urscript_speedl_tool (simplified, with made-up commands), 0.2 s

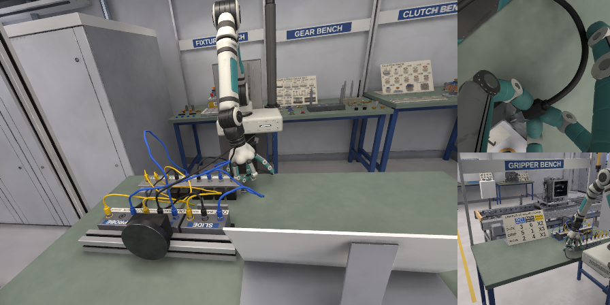R 34 434 704, 20 98 -3, -16 1 -99, 11, tips 0 -15 133, 89 -29 145, 9 10 131, -7 11 132, -89 -29 145. Base. Camera 473, -4 41 91, 99 11 0

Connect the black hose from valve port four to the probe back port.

speedl(in_tool([-0.003, 0.004, -0.015, 0.00, 0.05, -0.02]), a=5)
rq_move(255)
set_thumb([0.000, 0.000, 0.000])
set_index([0.000, 0.000, 0.000])
set_middle([-0.008, 0.002, 0.000])
set_ring([0.013, 0.001, -0.005])
set_little([0.000, 0.000, 0.000])
set_base([0.000, 0.000, 0.00])
